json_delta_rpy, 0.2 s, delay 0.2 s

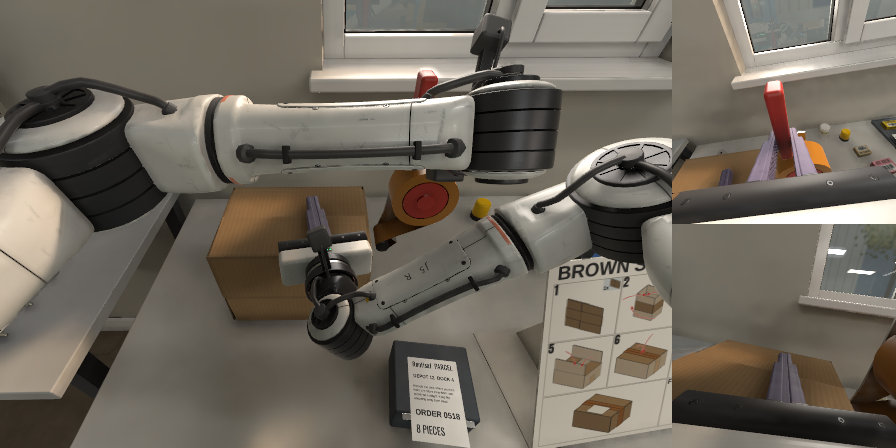R 588 41 216, 98 18 -10, 18 -98 0, 0. L 582 -120 344, 87 1 -49, 1 -100 0, 22. Base. Head 0 43. Camera 151 -1 574, 73 0 -68, 0 -100 0

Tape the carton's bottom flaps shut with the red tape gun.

{"left": {"position": {"x": -0.5, "y": 13.4, "z": 0.0}, "grip": 0.00}}
